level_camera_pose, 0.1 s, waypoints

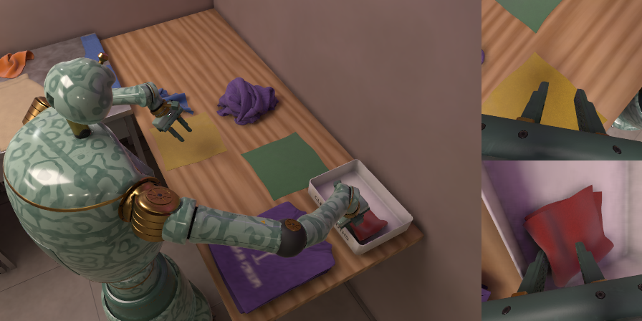R 343 1136 676, 33 93 17, 83 -37 42, 40. L -246 1043 1014, 53 84 -13, -54 22 -81, 38. Base. Camera 1984, -3 77 64, 100 3 0
R586784419533593517583463542040 L439761503553584487446522419038 B500500500

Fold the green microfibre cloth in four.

R585775418533593517583463542040 L439761503554584489446524419038
